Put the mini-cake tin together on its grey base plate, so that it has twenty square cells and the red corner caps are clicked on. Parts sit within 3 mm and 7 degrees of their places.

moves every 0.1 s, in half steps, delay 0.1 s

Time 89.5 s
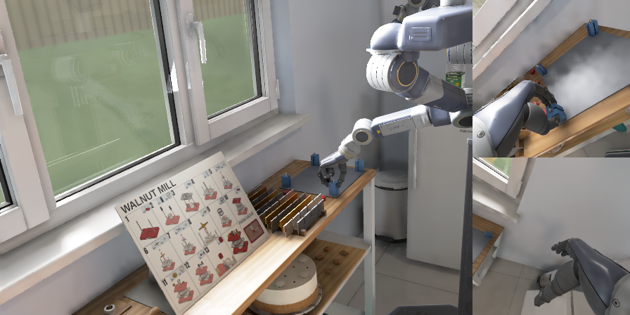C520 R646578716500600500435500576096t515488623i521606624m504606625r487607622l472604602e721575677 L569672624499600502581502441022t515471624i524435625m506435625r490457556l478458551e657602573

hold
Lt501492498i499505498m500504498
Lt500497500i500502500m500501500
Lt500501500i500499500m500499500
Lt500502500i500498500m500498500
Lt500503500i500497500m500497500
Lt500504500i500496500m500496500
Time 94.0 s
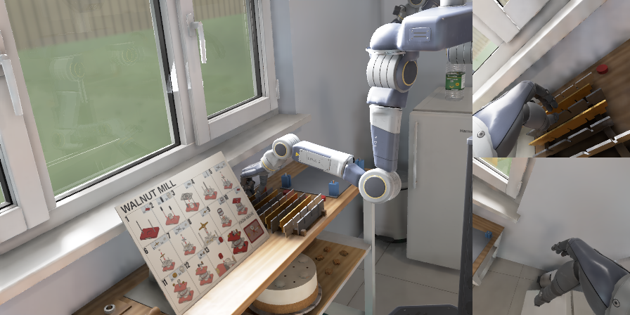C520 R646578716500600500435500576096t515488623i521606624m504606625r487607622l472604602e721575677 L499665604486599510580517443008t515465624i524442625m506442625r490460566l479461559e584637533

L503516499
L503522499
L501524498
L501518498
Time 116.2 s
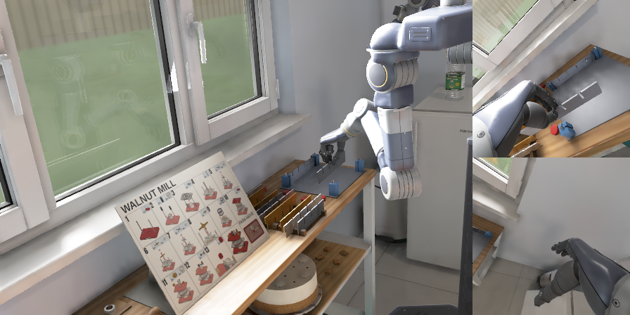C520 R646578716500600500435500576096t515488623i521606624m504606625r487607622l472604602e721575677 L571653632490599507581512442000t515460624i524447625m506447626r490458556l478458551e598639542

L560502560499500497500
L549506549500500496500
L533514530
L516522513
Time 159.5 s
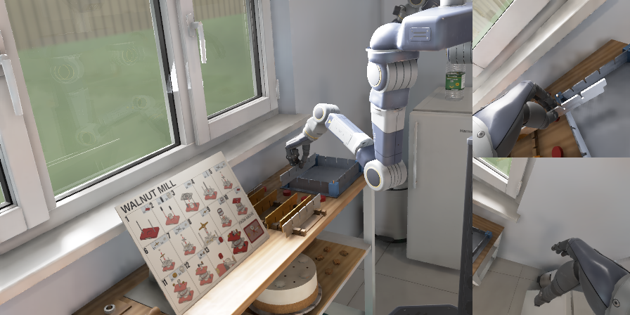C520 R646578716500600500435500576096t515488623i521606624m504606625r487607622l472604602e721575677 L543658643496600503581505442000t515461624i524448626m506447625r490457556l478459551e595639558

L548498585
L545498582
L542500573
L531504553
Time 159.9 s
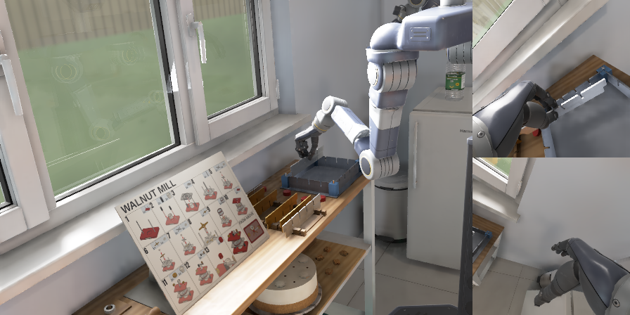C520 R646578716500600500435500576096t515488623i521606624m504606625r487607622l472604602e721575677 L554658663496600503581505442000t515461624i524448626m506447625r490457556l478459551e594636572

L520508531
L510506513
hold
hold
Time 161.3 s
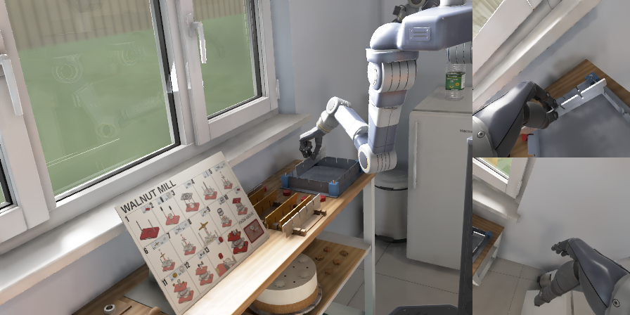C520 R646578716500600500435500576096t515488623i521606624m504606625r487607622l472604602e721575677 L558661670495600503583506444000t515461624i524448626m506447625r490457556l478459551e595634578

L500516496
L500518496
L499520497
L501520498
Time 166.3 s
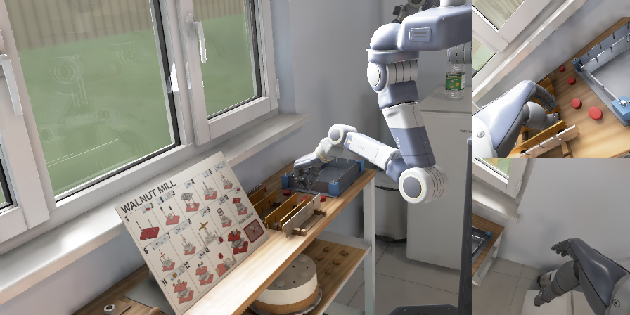C520 R646578716500600500435500576096t515488623i521606624m504606625r487607622l472604602e721575677 L542662602488599509581514443007t515464625i523442625m506442625r490460566l479461560e606632517

L478502397502500505500
L480502408
L485514434
L491524462502502501500
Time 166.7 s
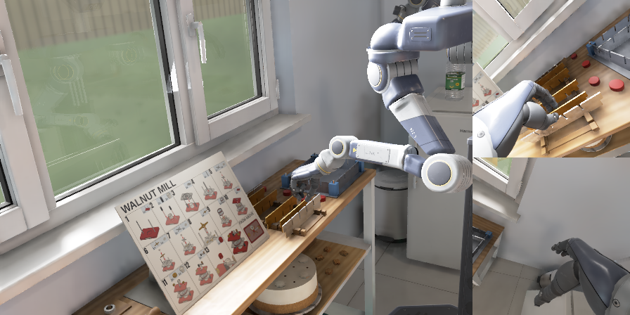C520 R646578716500600500435500576096t515488623i521606624m504606625r487607622l472604602e721575677 L538663581486599510581517443007t515464625i523442625m506442625r490460566l479461560e613619500

L496518483
hold
hold
hold
L501502498504498506500
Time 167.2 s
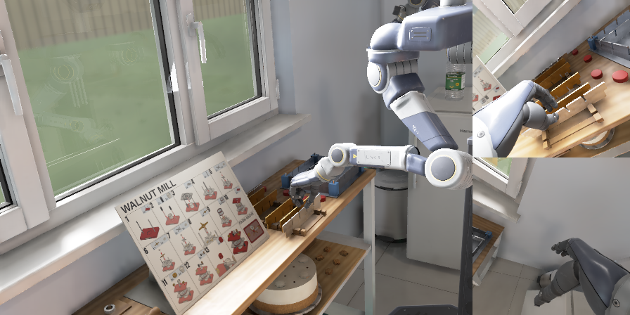C520 R646578716500600500435500576096t515488623i521606624m504606625r487607622l472604602e721575677 L537666578486598511580518443007t515464625i523442625m506442625r490460566l479461560e614615496

L501502498508498512500
L501504498511500517500
L500504500514500520500
L501508498510500513500
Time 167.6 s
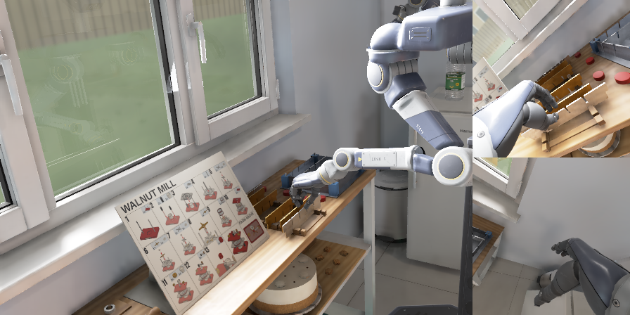C520 R646578716500600500435500576096t515488623i521606624m504606625r487607622l472604602e721575677 L536667578478596515579527444007t515464625i523442625m506442625r490460566l479461560e620614497

L501512498
L501518498502502501500
L498522499
L499520497
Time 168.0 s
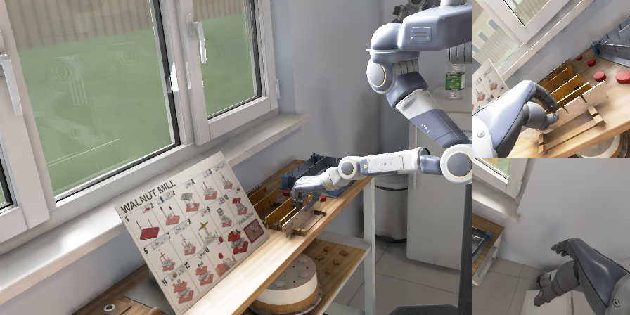C520 R646578716500600500435500576096t515488623i521606624m504606625r487607622l472604602e721575677 L536669578472594520577534446007t515464625i523442625m506442625r490460566l479461560e623614499

L501512498
L501506498
hold
hold
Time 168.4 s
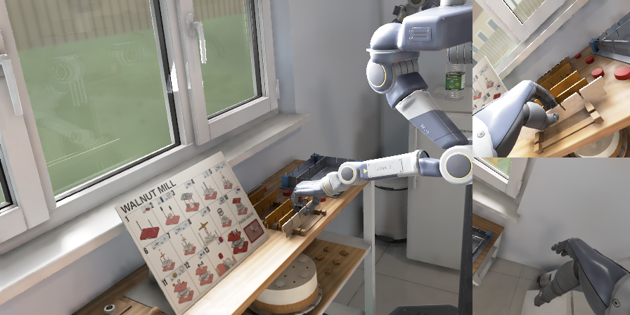C520 R646578716500600500435500576096t515488623i521606624m504606625r487607622l472604602e721575677 L536672579472594520576534445007t515464625i523442625m506442625r490460566l479461560e623614500

Lt500494500i500504500m500505500
hold
Lt500493500i500505500m500505500
Lt501496499i500501500m500501500
Lt501492497i499503499m500503498r500500499l500500499
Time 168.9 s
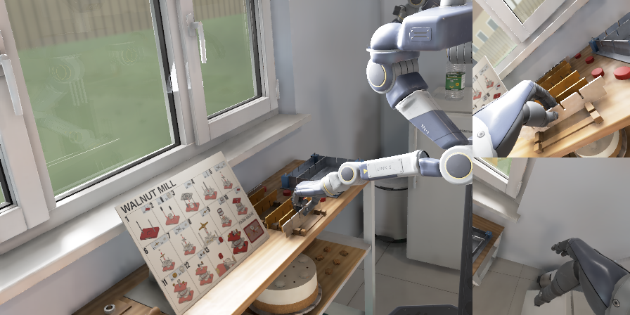C520 R646578716500600500435500576096t515488623i521606624m504606625r487607622l472604602e721575677 L536672578472594520577534445002t515461626i524444626m506445626r490460566l479461560e623614500

Lt501488495i499505497m500505496r500500497l501500497
hold
Lr500500497
Li499504499r500500497l501500497
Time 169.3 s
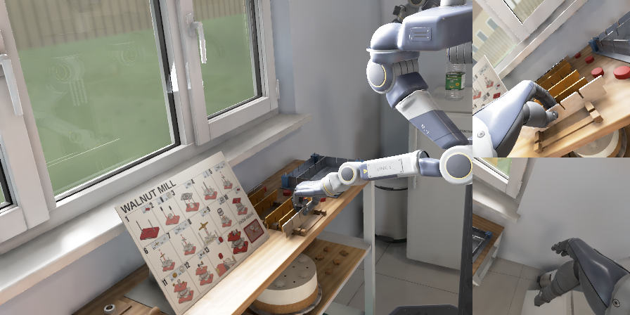C520 R646578716500600500435500576096t515488623i521606624m504606625r487607622l472604602e721575677 L536673578473594520577534445000t515460625i524445625m507445625r490460564l479461557e623614500

Lm499505499
Lr500500497
L498494499m499505498r500499497l500500498
L501484498
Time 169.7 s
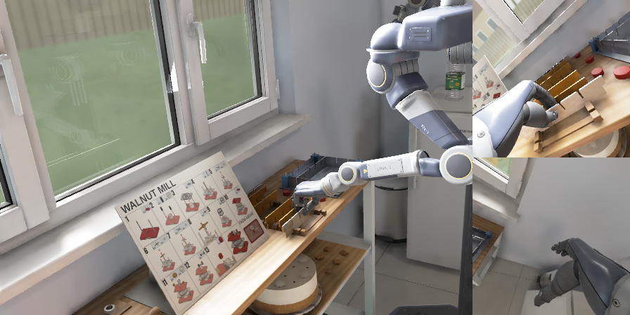C520 R646578716500600500435500576096t515488623i521606624m504606625r487607622l472604602e721575677 L536673578472594520577534445000t515460625i524445625m506445626r490460561l479461555e623614500

L501470498
L499454497r500499498l500499499
L503446508
L509448521498498499500
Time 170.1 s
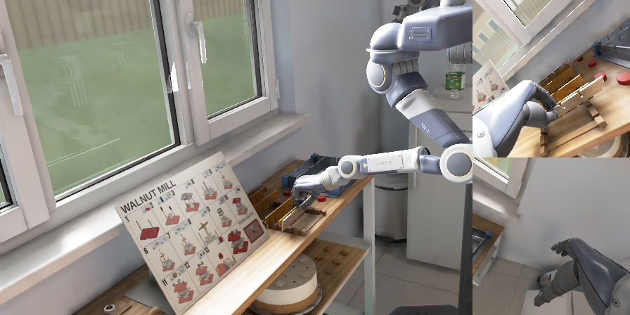C520 R646578716500600500435500576096t515488623i521606624m504606625r487607622l472604602e721575677 L536666578472594520576534445000t515459624i523445625m506446625r490459558l479461553e623613498

L519462546497500497500r500499499l500499499
L529478574498500495500
L533490590498500495500e492558565
L534494595497500497500t501490497r499499499l500499499e477556564
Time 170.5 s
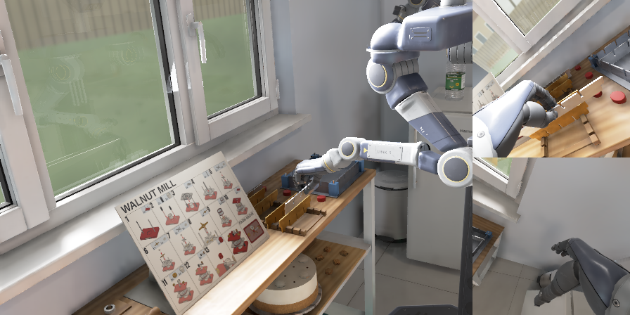C520 R646578716500600500435500576096t515488623i521606624m504606625r487607622l472604602e721575677 L540658589474595518577532445000t515459624i523445625m506446625r490458557l478459552e624619505

L536498596496502494500
L536498596
L537498598498500495500
L537498598496500494500
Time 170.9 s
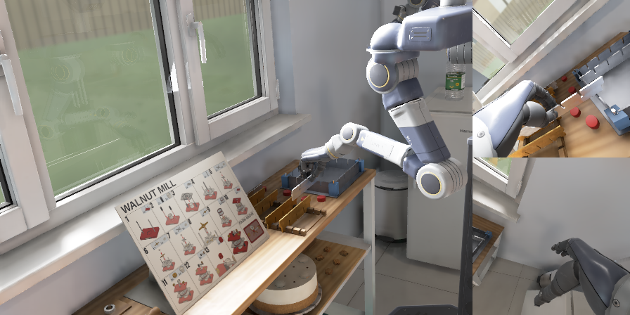C520 R646578716500600500435500576096t515488623i521606624m504606625r487607622l472604602e721575677 L548657611477596516578528444000t515459624i523445625m506446625r490457556l478458551e616631519

L537498598496502494500
L537498596498502495500
L537498596498500495500
L537498596496500494500
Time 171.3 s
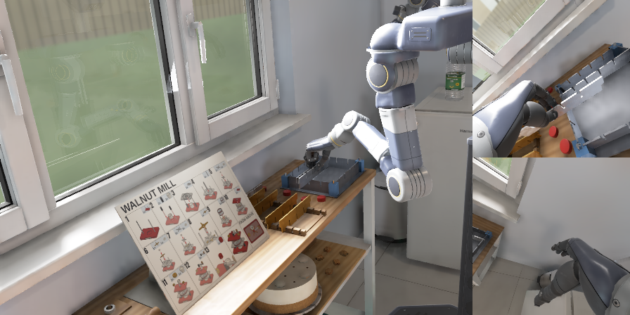C520 R646578716500600500435500576096t515488623i521606624m504606625r487607622l472604602e721575677 L556657633481597513579523443000t515459624i523445625m506446625r490457556l478458551e602639537

L536502596496500494500
L535508591498502493500
L528508576500502496500
L519502550499500497500
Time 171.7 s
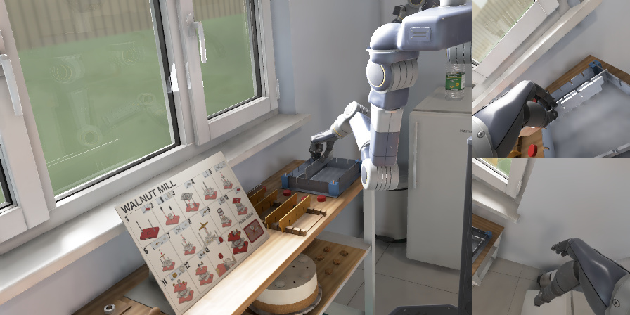C520 R646578716500600500435500576096t515488623i521606624m504606625r487607622l472604602e721575677 L565659655485598510580518443000t515459624i523445625m506446625r490457556l478458551e589639559

L511498526
hold
hold
hold
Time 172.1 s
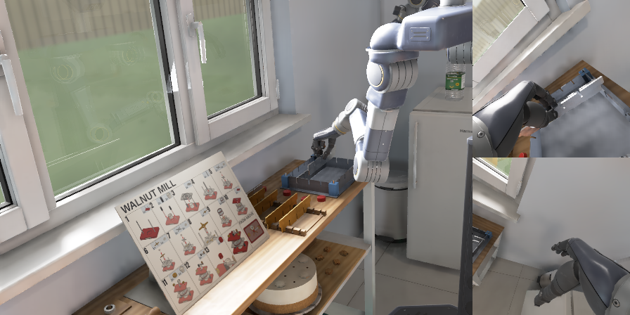C520 R646578716500600500435500576096t515488623i521606624m504606625r487607622l472604602e721575677 L568659662486599509580516443000t515459624i523445625m506446625r490457556l478458551e587637567

hold
L499502497500502496500
L499504497498502493500
L499504497498502493500
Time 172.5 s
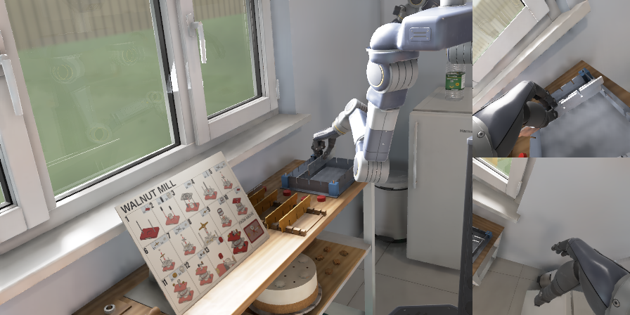C520 R646578716500600500435500576096t515488623i521606624m504606625r487607622l472604602e721575677 L567659662488599509580515442000t515459624i523445625m506446625r490457556l478458551e587637567

L499506497498504493500
L499506497498504495500
L501506496
L501510498
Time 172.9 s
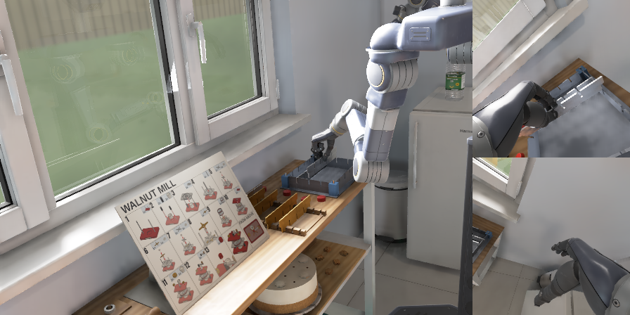C520 R646578716500600500435500576096t515488623i521606624m504606625r487607622l472604602e721575677 L567661662493599507579510440000t515459624i523445625m506446625r490457556l478458551e587637567

L501516498
L499518497
L500520496
L501520496
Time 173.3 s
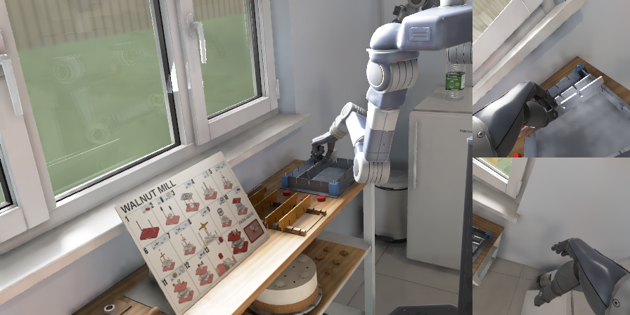C520 R646578716500600500435500576096t515488623i521606624m504606625r487607622l472604602e721575677 L567664662493599507579510440000t515459624i523445625m506446625r490457556l478458551e587637566

L501520498
L501514498
L499508497
Lt501491497i499505498
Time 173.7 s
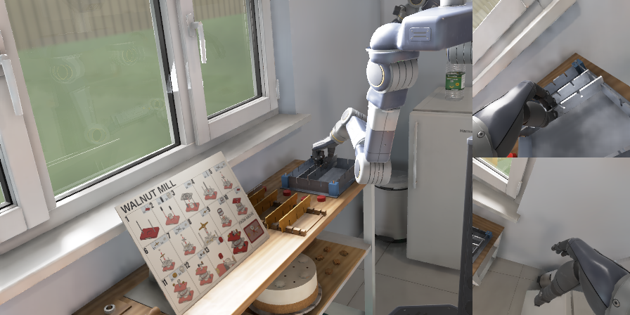C520 R646578716500600500435500576096t515488623i521606624m504606625r487607622l472604602e721575677 L568669662493599507579510440000t515459624i523445625m506446625r490457556l478458551e587638565

hold
hold
L501504498
L501510498
